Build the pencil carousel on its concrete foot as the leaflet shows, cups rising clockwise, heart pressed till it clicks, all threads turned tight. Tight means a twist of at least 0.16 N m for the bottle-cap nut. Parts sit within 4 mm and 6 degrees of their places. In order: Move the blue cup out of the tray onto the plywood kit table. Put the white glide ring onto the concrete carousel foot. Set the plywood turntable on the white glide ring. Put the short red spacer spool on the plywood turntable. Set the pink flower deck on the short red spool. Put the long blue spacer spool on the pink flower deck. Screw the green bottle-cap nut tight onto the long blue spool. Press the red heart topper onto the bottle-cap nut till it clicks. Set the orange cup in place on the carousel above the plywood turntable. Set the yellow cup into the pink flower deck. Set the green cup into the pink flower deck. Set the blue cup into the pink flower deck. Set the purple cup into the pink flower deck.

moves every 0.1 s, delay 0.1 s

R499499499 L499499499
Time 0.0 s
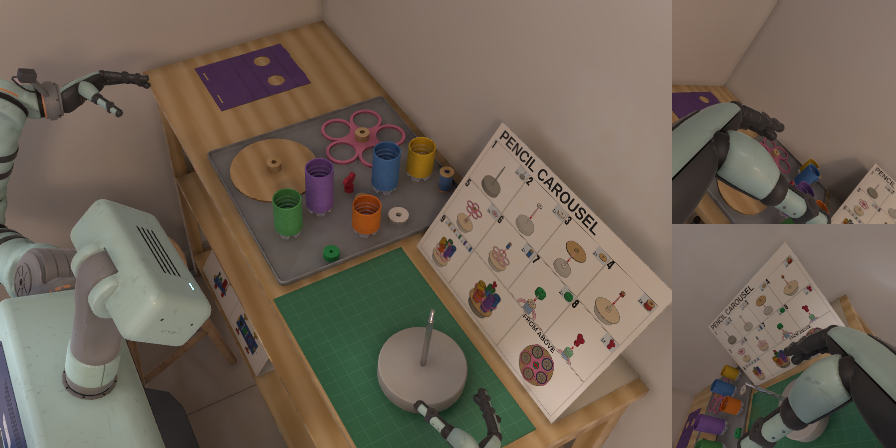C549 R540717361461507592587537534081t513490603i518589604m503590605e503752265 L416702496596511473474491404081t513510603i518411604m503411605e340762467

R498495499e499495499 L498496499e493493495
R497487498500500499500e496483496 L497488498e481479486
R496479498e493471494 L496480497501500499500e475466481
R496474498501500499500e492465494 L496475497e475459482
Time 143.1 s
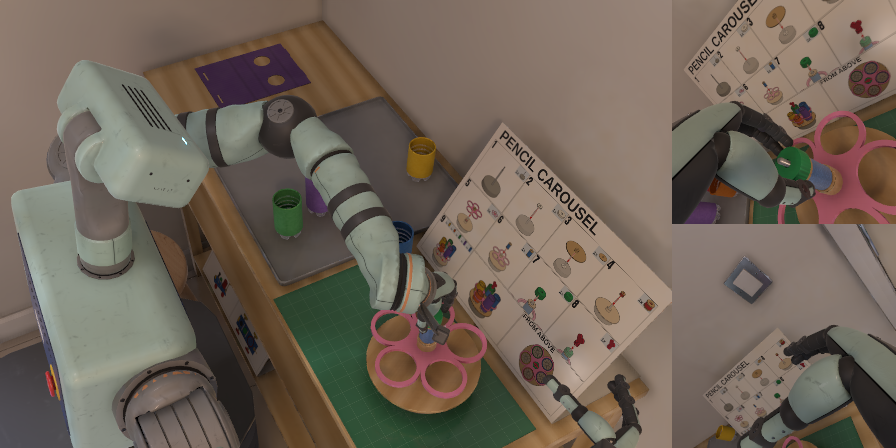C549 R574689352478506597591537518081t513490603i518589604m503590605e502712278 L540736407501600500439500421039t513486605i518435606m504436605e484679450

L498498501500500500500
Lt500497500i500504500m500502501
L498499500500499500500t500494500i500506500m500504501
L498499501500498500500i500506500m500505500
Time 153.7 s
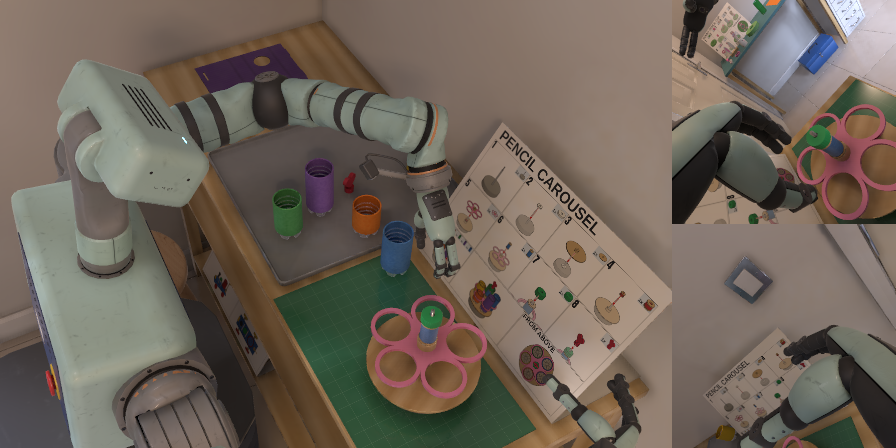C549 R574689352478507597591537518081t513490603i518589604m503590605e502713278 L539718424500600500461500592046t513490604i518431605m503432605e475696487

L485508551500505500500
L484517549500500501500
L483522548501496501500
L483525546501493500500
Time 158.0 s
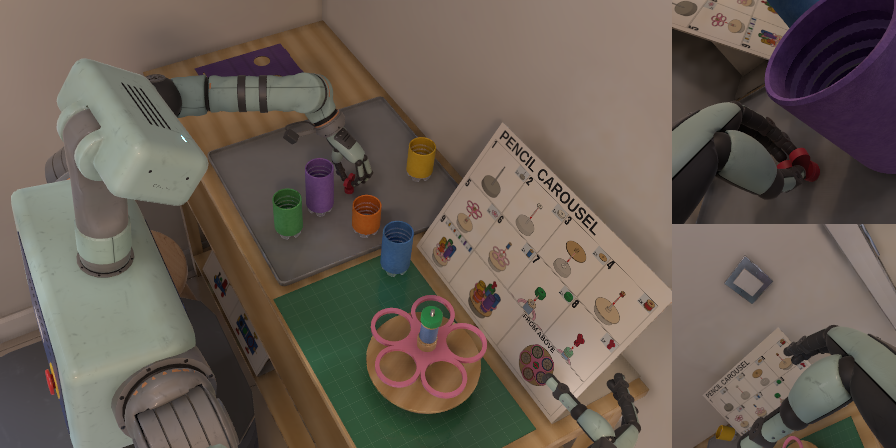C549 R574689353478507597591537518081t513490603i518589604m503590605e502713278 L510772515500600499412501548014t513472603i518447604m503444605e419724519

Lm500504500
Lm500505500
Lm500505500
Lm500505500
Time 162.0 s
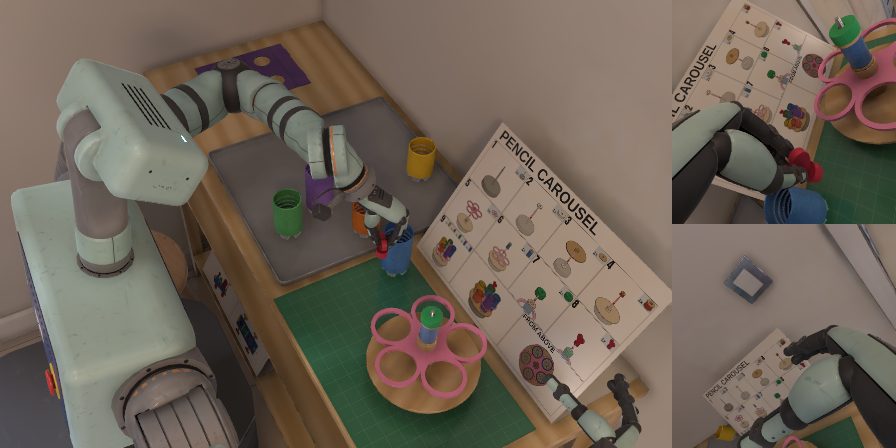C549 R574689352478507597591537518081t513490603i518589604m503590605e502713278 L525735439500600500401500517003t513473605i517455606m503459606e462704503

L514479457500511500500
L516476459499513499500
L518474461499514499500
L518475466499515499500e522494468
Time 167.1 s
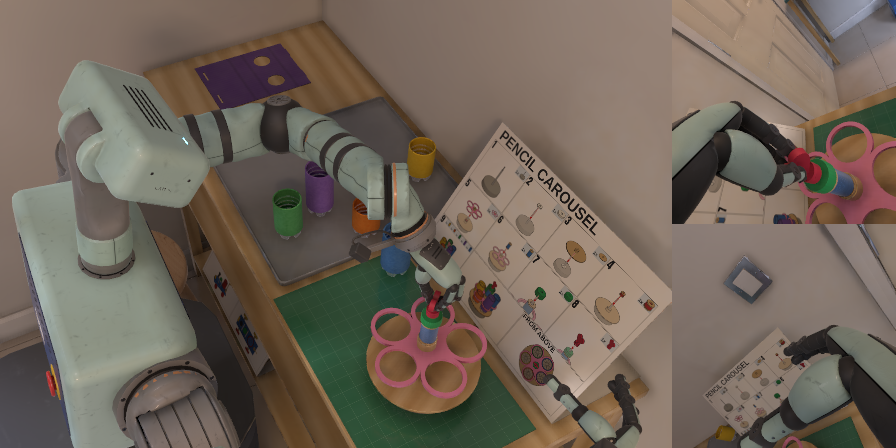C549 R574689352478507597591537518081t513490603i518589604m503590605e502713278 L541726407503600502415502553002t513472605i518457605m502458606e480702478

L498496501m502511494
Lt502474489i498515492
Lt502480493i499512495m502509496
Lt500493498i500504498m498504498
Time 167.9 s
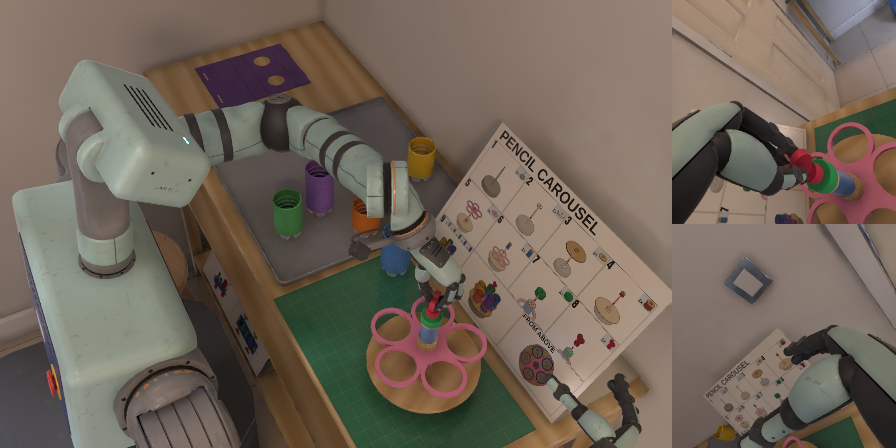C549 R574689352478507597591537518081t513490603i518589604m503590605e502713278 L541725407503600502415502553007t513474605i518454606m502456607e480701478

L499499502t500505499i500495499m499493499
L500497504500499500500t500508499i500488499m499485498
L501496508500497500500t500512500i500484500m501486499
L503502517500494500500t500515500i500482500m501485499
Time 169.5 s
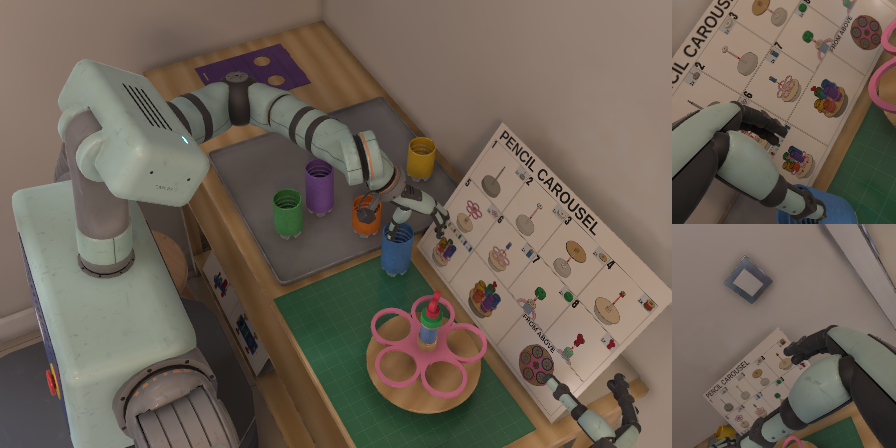C549 R574689352478507597591537518081t513490603i518589604m503590605e502713278 L536745460501600499401501484072t513503605i518418605m504419605e457710506

L480503534499483500500
L480502533499483500500
L480502532499483500500
L479501531499483500500
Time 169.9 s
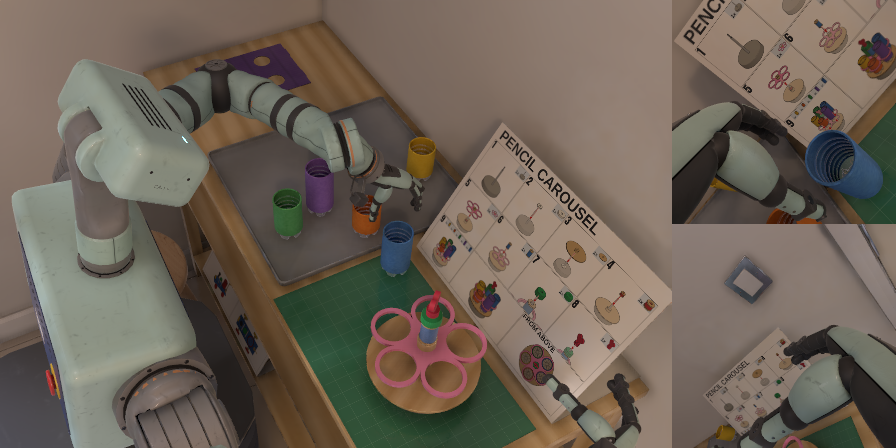C549 R574689352478507597591537518081t513490603i518589604m503590605e502713278 L529747472502600498408500462072t513503605i518418605m504419605e449709512

L479501530500483500500
L481502526500484500500
L484504522500486500500
L488507515500490501500
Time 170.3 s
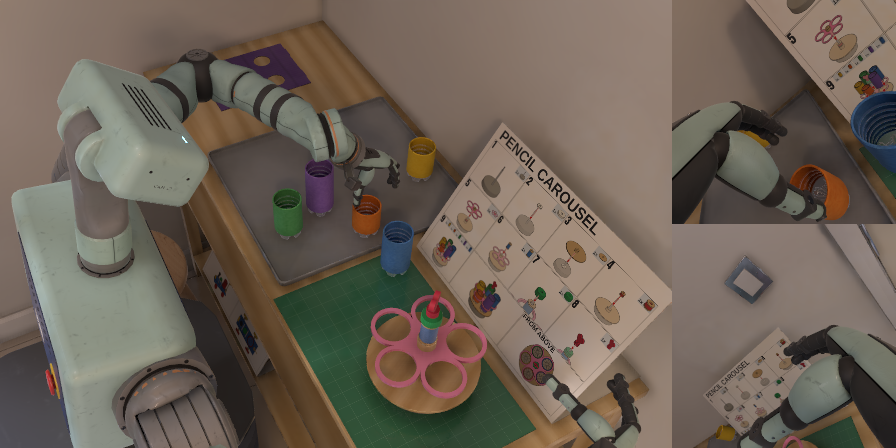C549 R574689352478507597591537518081t513490603i518589604m503590605e502713278 L521748485503600497420501440072t513503605i518418605m504419605e441707517

L492508509500494501500
L495504505
hold
hold
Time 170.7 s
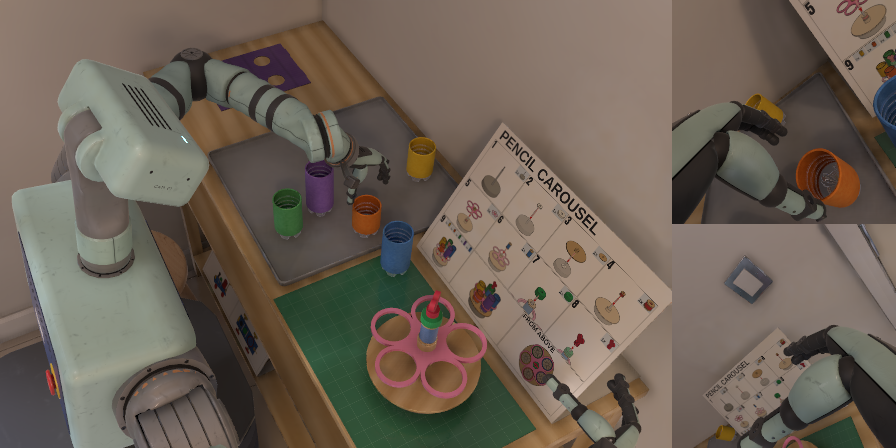C549 R574689352478507597591537518081t513490603i518589604m503590605e502713278 L518751489502600497425500434072t513503605i518418605m504419605e438708518

hold
hold
L499499500
L500499499
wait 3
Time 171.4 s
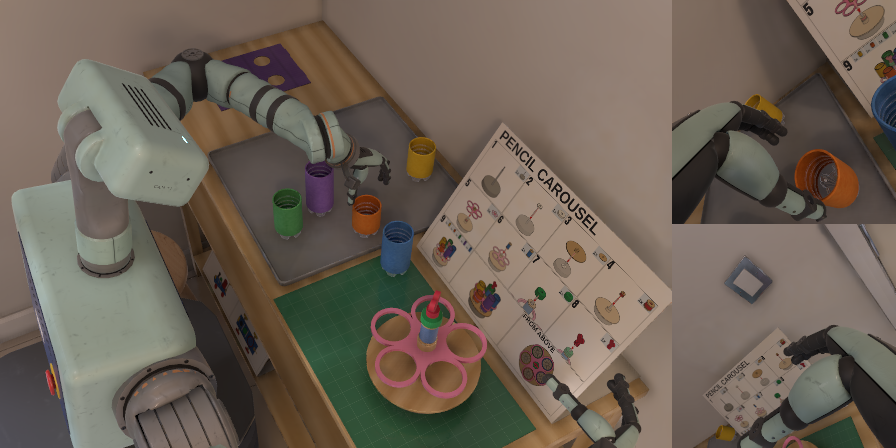C549 R574689352478507597591537518081t513490603i518589604m503590605e502713278 L518751488502600497425500434072t513503605i518418605m504419605e438708518

L499507501499500499500t500499500i500501500
L499516501t500495501i499504501m500502500
L499521500t500500499i500502500
L500522499t500498500i500502500
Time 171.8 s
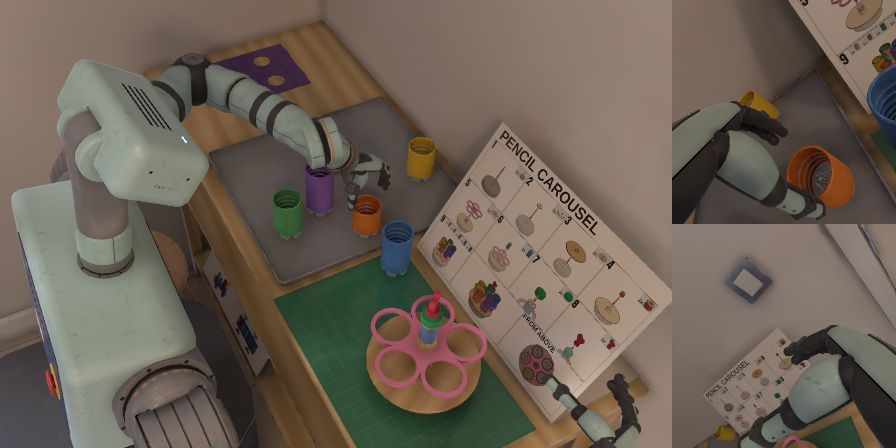C549 R574689352478507597591537518081t513490603i518589604m503590605e502713278 L518756488503600497425500434068t513500605i518420606m504420605e438710518

L500518499t500490500i500507500m500504500
L499512500t499500500i500499500m500501500
L498505500t500492500i500505500m500503500
L498501500t500505499i500497499m500498500
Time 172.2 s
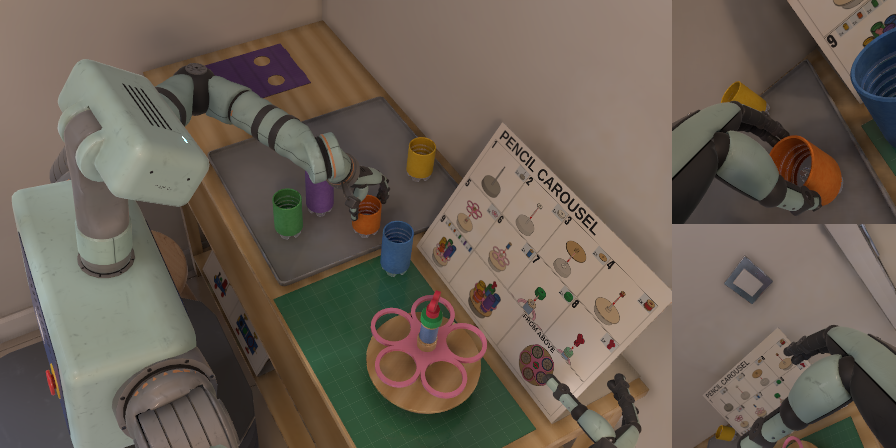C549 R574689352478507597591537518081t513490603i518589604m503590605e502713278 L519763488503600497425500434061t513496605i518423606m504422605e438715517

hold
Li500496500m500498500
Lt500499500i500504500m500503500
Lt500495500i500506500m500505500
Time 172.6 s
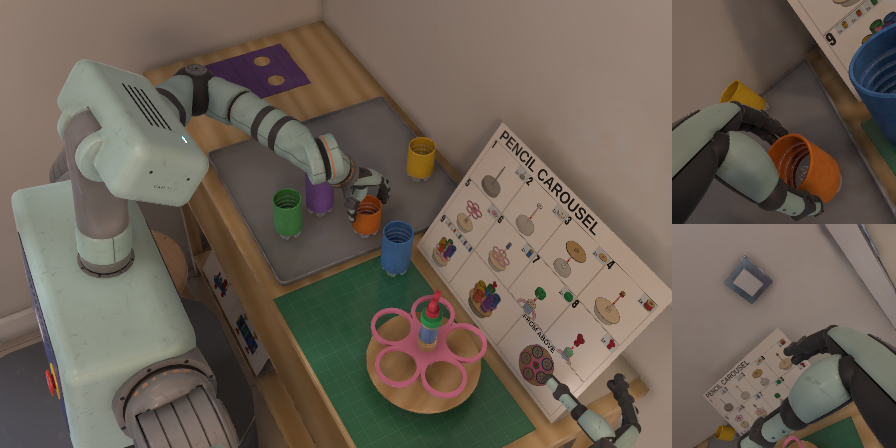C549 R574689352478507597591537518081t513490603i518589604m503590605e502713278 L519764488503600497425500434065t513499605i518422605m504421605e438715517

L499499500i500505500m500505500
Lt500496500i500504500m500505500
Lt500499500i500502500m500501500
Lt500496500i500504500m500501500
Lm500501500
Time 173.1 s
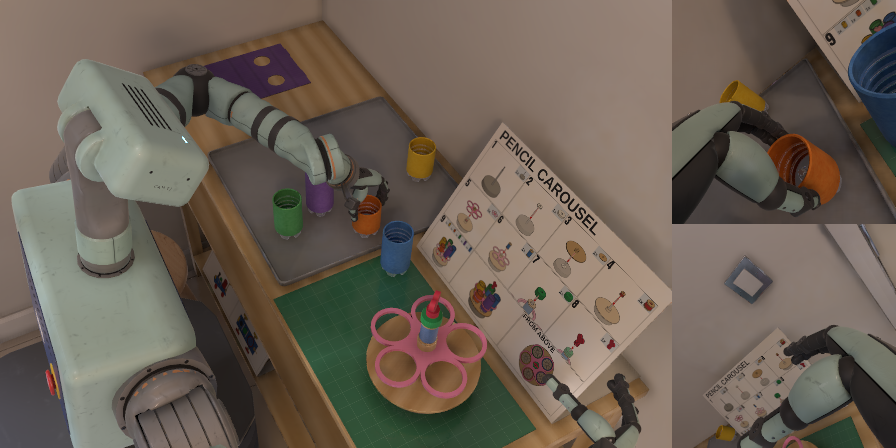C549 R574689352478507597591537518081t513490603i518589604m503590605e502713278 L519764488503600497425500434054t513494605i518429605m504427605e438716517

Li500503500
Lt500496500i500504500m500502500
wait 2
L498493500t500496500m500501500
L497487498500501500500
L494481490500503500500i500504500m500501500
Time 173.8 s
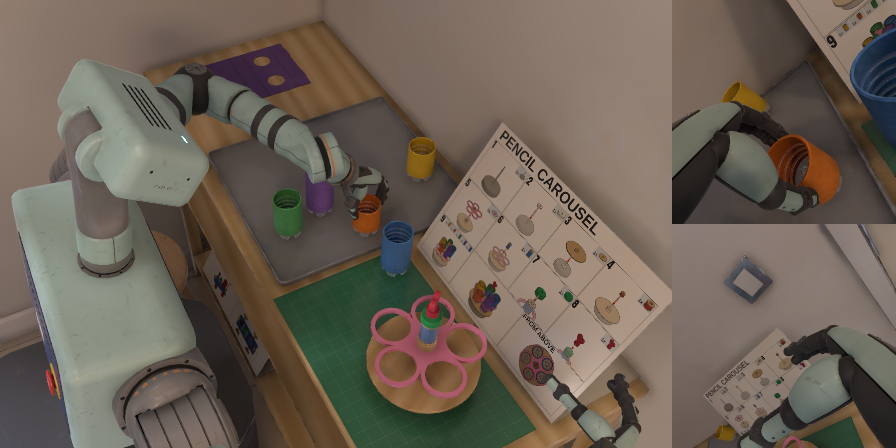C549 R574689352478507597591537518081t513490603i518589604m503590605e502713278 L518761488503600497424500434051t513493605i518430605m504429605e438714517

L491476481500505500500
L487478469500507500500
L485483458500511500500t501497500i500503500
L485487453500513500500i500502500
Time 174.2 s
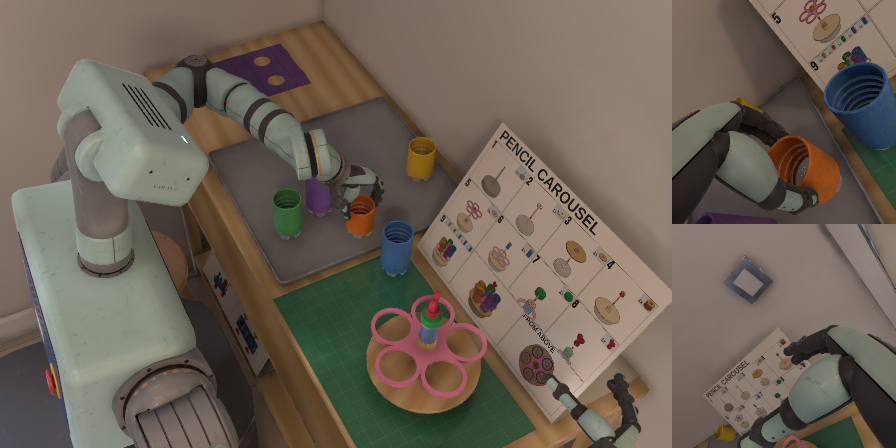C549 R574689352478507597591537518081t513490603i518589604m503590605e502713278 L514754477503600497419500442050t512493605i518431605m504429605e439711517

L487488451499514500500t501498500
L490487450499515500500i499501500
L493486450500516501500t500499500
L495484451500516501500
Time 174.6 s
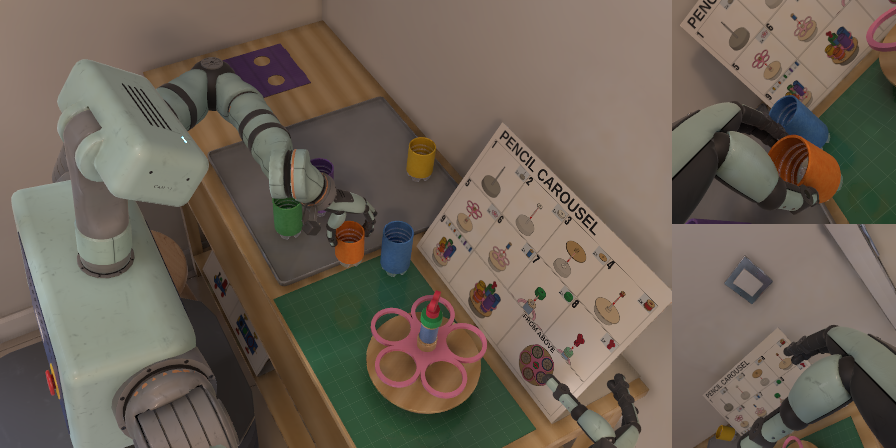C549 R574689352478507597591537518081t513490603i518589604m503590605e502713278 L509748455502600496408501461050t513492605i518431605m504429605e447709513

L496482451499515500500i500501500e529497480
L498481451499516500500
L500481452499516500500
L503480453499515500500
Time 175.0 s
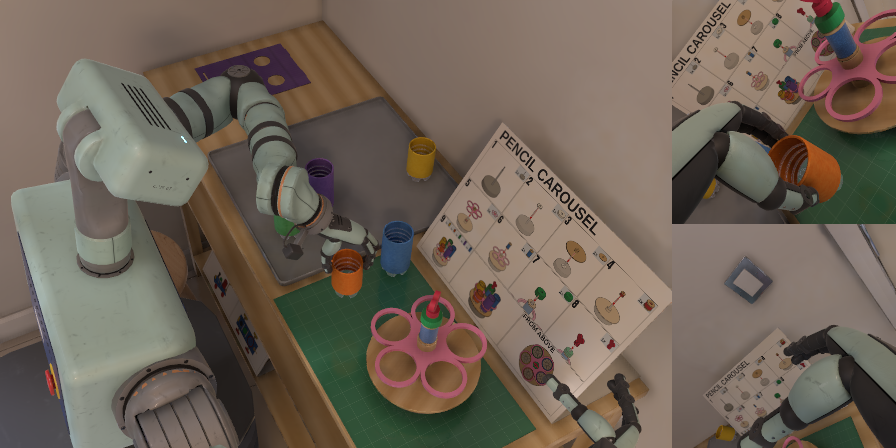C549 R574689352478507597591537518081t513490603i518589604m503590605e502712278 L508741433501600496401500484050t513492605i517431605m504429605e460706504

L505478454499515500500
L509477455500515500500e526494469
L514477458500513499500e524496467
L521477462499511499500e521496466
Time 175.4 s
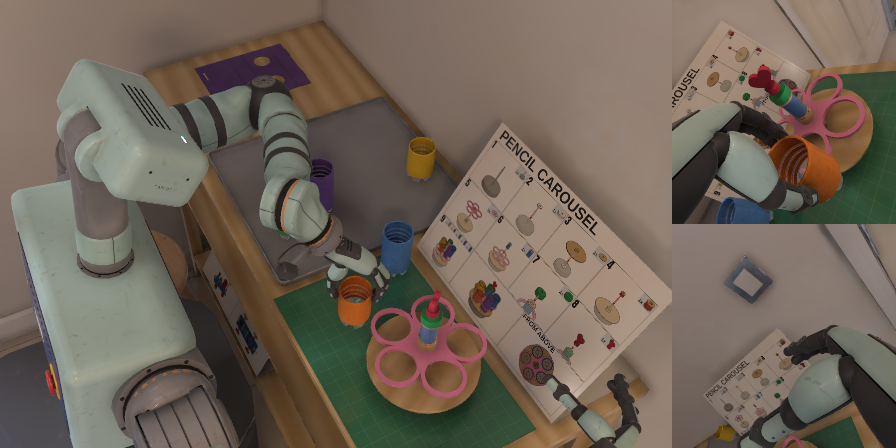C549 R574689352478507597591537518081t513490603i518589604m503590605e502713278 L512732413499600496400499507050t513492605i517431605m504429605e473702490

L526480466499509500500e517498468
L527490475499506500500e513505472
L526502484499503499500
L519516492
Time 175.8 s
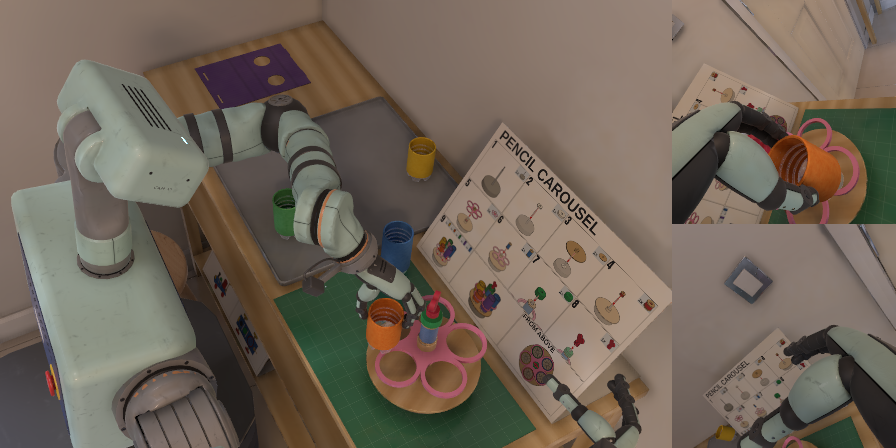C549 R574689352478507597591537518081t513490603i518589604m503590605e502713278 L524727398498600496402499519050t513492605i517431605m504429605e481702474

L512525498
L505523501
L501515501
L499506500
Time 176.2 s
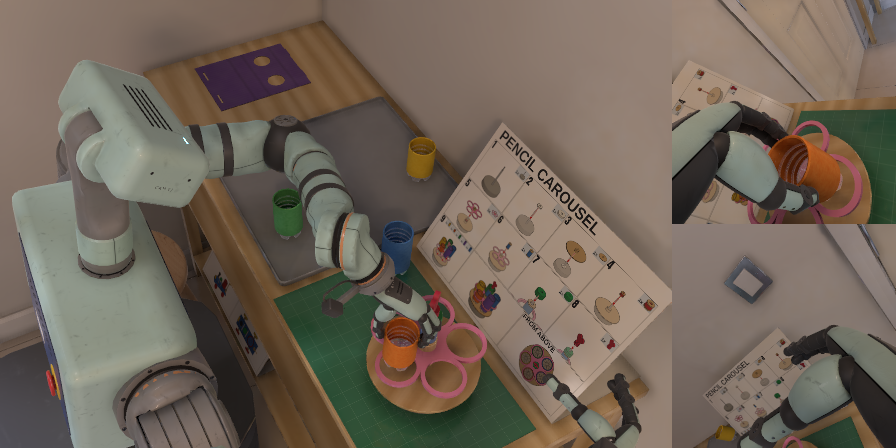C549 R574689353478507597591537518081t513490603i518589604m503590605e502713278 L528736397499600495402499519050t513492605i517431605m504429605e481708473

Lt499500500
hold
hold
hold
